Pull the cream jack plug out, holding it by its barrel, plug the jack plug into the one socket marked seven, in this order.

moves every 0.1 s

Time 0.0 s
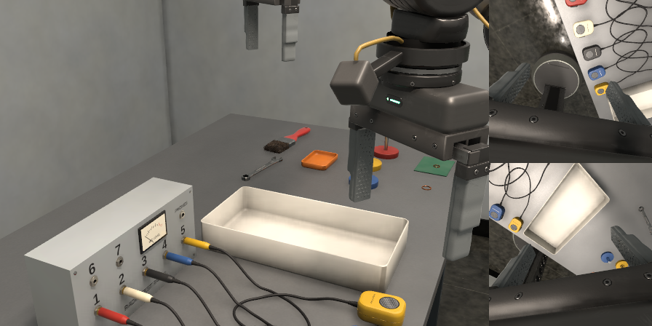C522 R512543475500600500455500590110e564465510 L534559357500600500455500590110e599467341

R500500500500500500496
R500503501498500500500
R501509502496501501489
R501518505492501503500
R501526507489502504490
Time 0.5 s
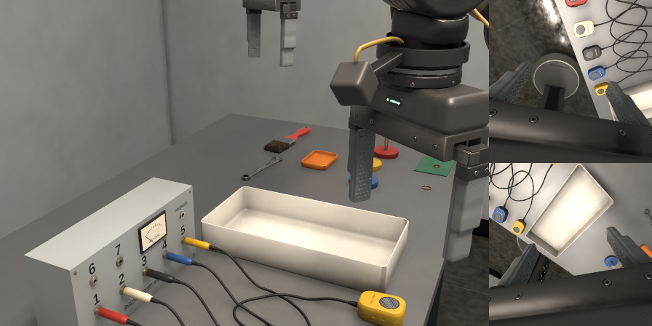C522 R512547476498600494456505590092e565469515 L534559357500600500456500590110e599467341

R501533508485502505500
R501538508483504505490
R500541505481504506500e511569552
R500541503481505506500e515568545
R499539500482506506490e518557534
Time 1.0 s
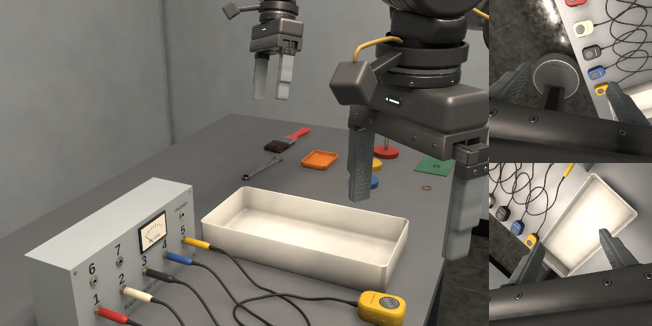C522 R512565479487593466461526588072e570496539 L534559358500600500456500590110e599467341

R497538496483507505500e520539525
R496538493484508505490e520522517
R495538490484509505500e517515512
R492537486484511505490e510515508
R488537479484513504500
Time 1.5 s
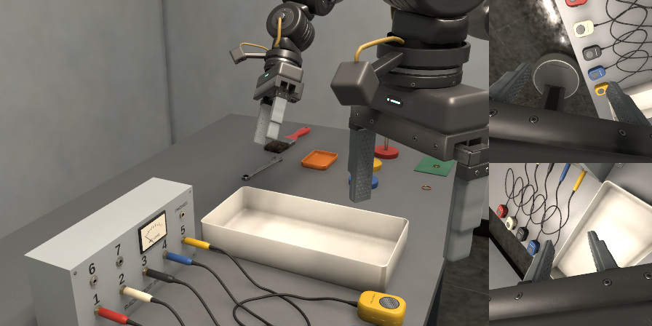C522 R509583474473580446470546583049e577510547 L535559357500600500455500590110e599467341

R484536472485514504490
R480534463487515503500
R476529457490516502496
R473523453493516501500
R471519452496516500500
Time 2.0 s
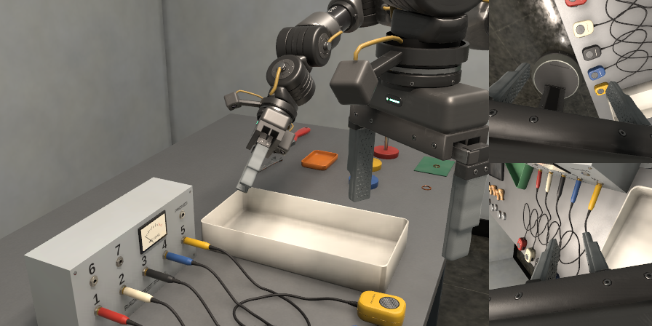C522 R498597456457569442487560579035e567527544 L534559357500600500456500590110e599467341

R470516452498517499500
R468514452499517498500
R467514453500518497500
R466514455501518497500
R465515458502520497500
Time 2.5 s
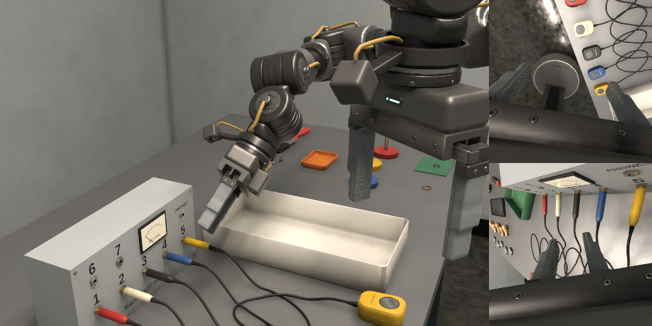C522 R483604434445570454512561579035e546553526 L534559357500600500456500590110e599467341

R466516464502520496500e463528440
R470515471502519496500e469518446
R475514479502516497500e477513455
R481512486501513498500e486513465
R485510491501511499500e492514474
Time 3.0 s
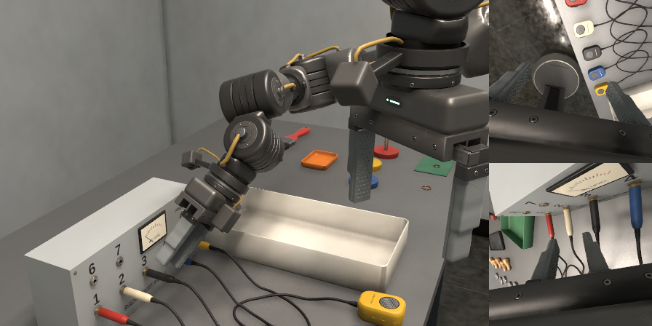C522 R470610422439574471535558574035e533563503 L534559357500600500456500590110e599467341

R489507495501508499500e496512481
R493505497e499510487
R497503499500502500500
hold
hold
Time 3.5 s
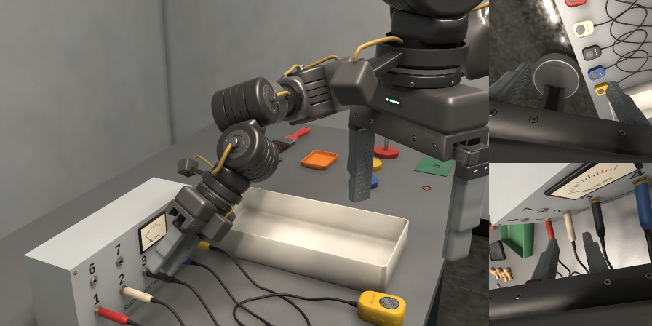C522 R467612421438574475539557572035e532567498 L534559357500600500456500590110e599467341

hold
R496506498500500500497
R490512495500500500493
R485520493
R482522492500500500496
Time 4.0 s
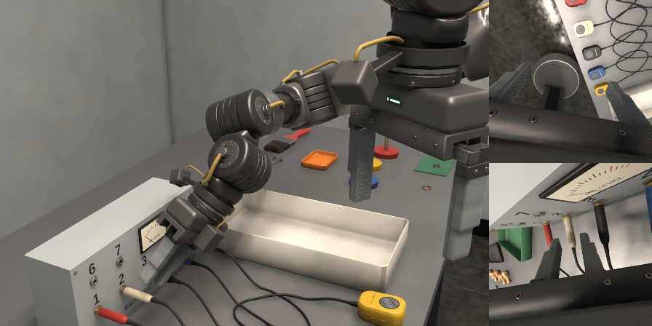C522 R464617419438574475539557572024e532569496 L534559357500600500456500590110e599467341

R484522492
R486518493500500500496
R489513495
R492509496
R495505498
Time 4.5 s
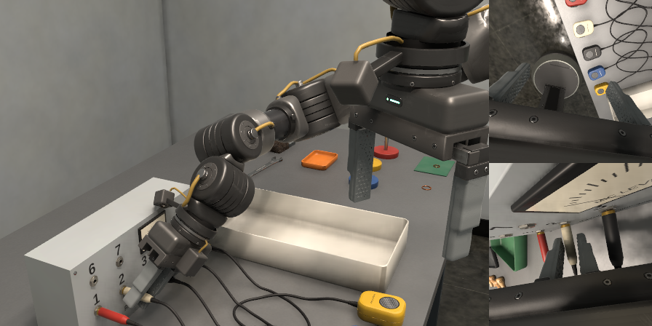C522 R458624417438574475539557572020e532572491 L534559357500600500456500590110e599467341

hold
hold
R501500500500500500480
hold
hold
hold
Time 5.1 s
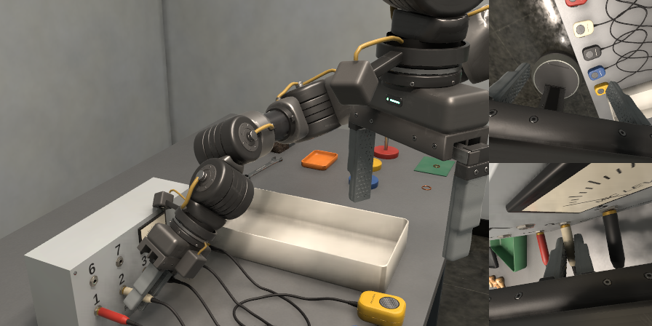C522 R458624416438574475539557572012e532572491 L534559357500600500456500590110e599467341

hold
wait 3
R503500499
R506500497
R511500495
R517500492
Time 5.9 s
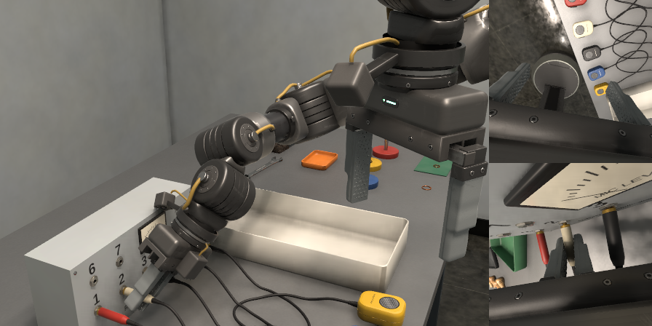C522 R458624416438574475539557572011e532573491 L534559357500600500456500590110e599467341

R521500490
R521500490
R517499492e503508498
R511499495e504510497
R508497495e504510496
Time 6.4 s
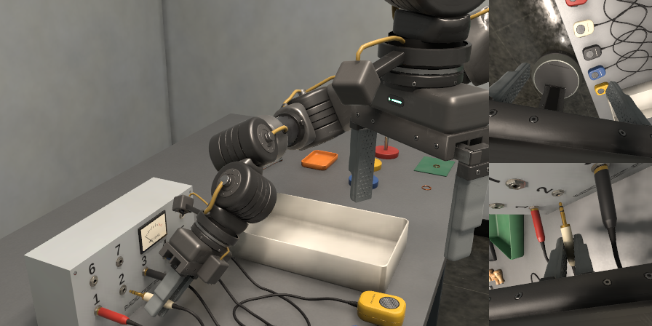C522 R466624412438574475539557572011e533576490 L535559357500600500455500590110e599467341

R506492496e502506496
R505482497e500504494
R503474499e499503492
R498472501e498502490
R495477502
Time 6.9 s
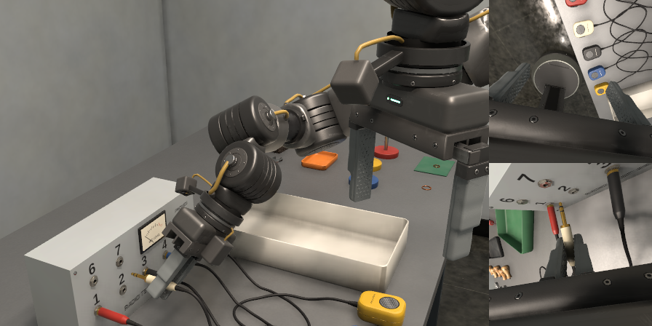C522 R467615411438574474539557572011e533578487 L535559357500600500456500590110e599467341

R493485503
R493492503
hold
R498498501
hold
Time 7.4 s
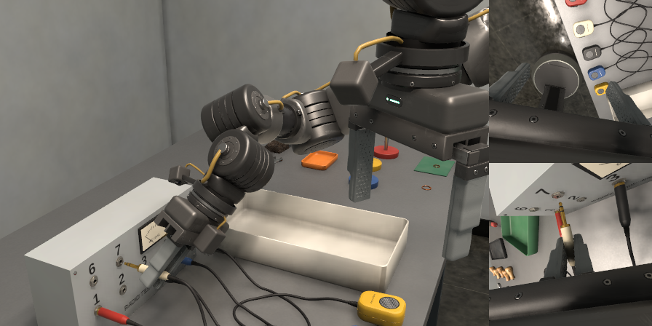C522 R465612412438574475539557572011e532576486 L534559357500600500456500590110e599467341

hold
R500500500
R499500501
R497500502
R495500503
R494500503
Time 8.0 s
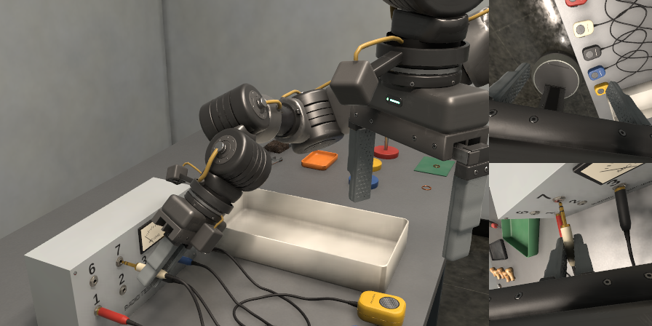C522 R464612413438574475539557572011e532576486 L534559357500600500456500590110e599467341

R494500502
R495500502
R495500503
R495500503
R495500503
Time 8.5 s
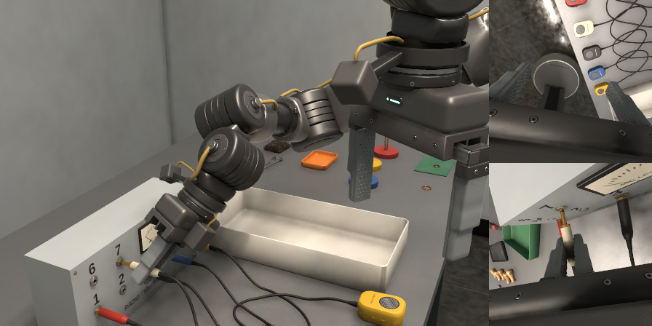C522 R461612414438574475539557572011e532575487 L535559357500600500456500590110e599467341

R494500503
R493500504
R492500504
R493500504
R493500504
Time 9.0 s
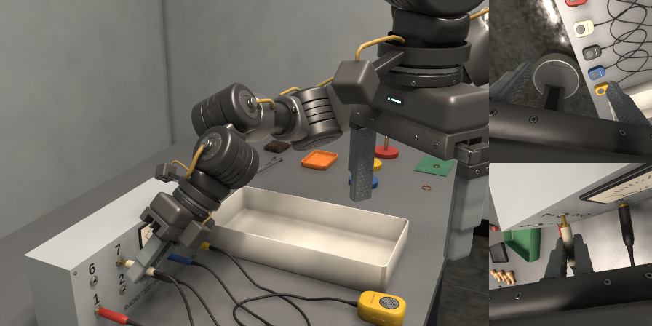C522 R460612415439575474539557572011e532575487 L535559357500600500456500590110e599467341

R491500505
R489500506
R488500506
R489500506
hold
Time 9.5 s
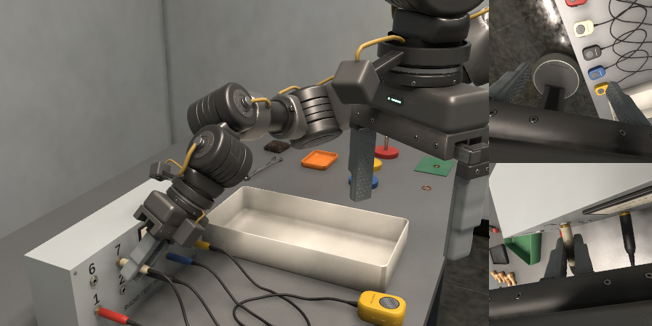C522 R457612416439575474539557572011e531574487 L535559357500600500456500590110e599467341

R496500503
R498500502
R500500500
R502500500
hold
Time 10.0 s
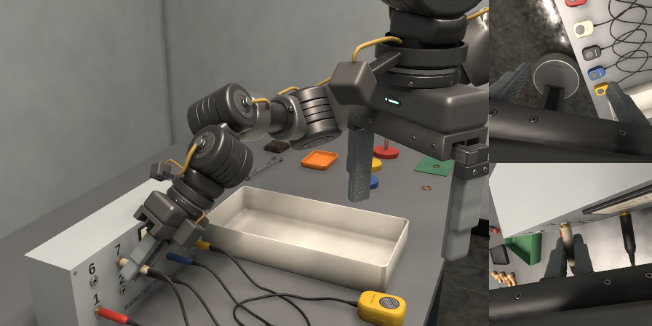C522 R457612416438574474539557572011e532575487 L534559357500600500456500590110e599467341

hold
R502500500500500500515
hold
hold
hold
R501500500500500500508
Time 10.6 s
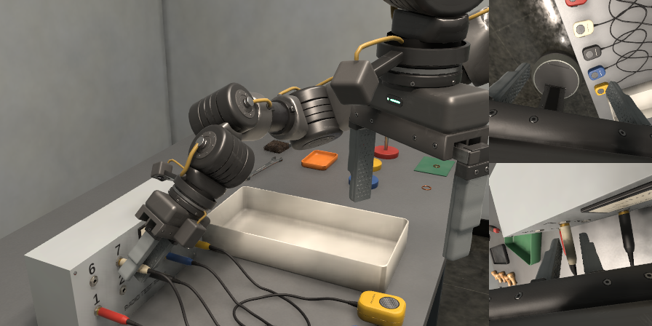C522 R458611416438574474539557572033e532575487 L535559357500600500456500590110e599467341

R503497501
R507491503500499500507
R514483506500498500500
R520475508500496500508
R527468510500492500500e498483518
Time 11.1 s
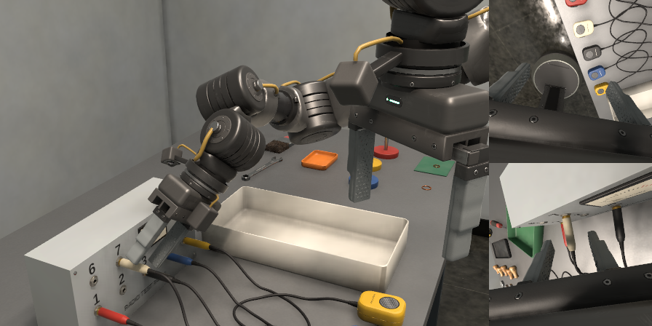C522 R464605418439574472536558573049e532573490 L534559357500600500456500590110e599467341

R531463511500488500500e497471527
R532462512501486500500e498470531
R530466511501485500500e500475525
R524473508500487499500e501480519
R518480505500490499500e501481518
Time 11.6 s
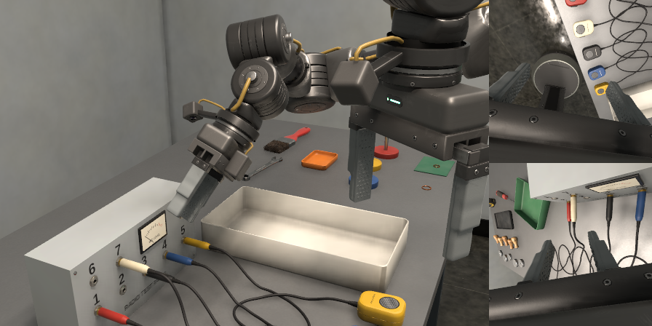C522 R477589423446574460520557579049e532562502 L535559357500600500456500590110e599467341

R510489502500494499500e501486513
R505496501
R501499500
hold
hold
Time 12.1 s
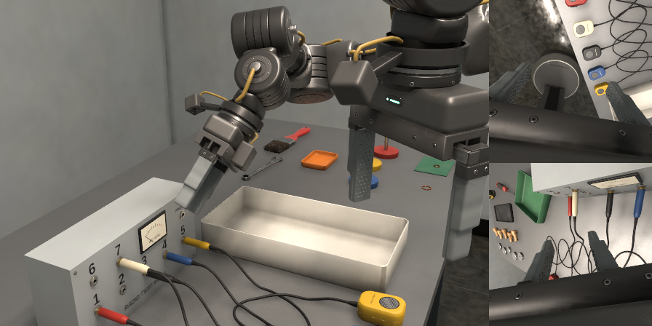C522 R479588423448574458517557580049e532558505 L534559357500600500456500590110e599467341

hold
hold
hold
hold
hold
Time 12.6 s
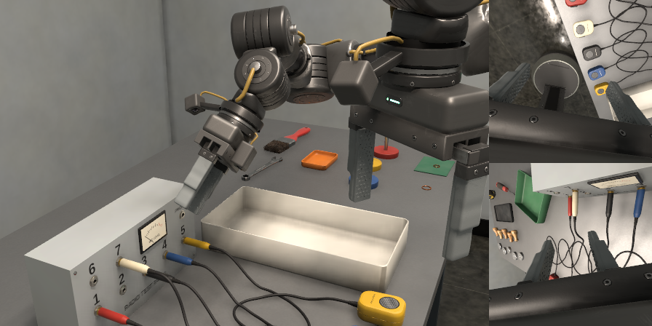C522 R479588423448574458517557580049e532558505 L534559357500600500456500590110e599467341

done
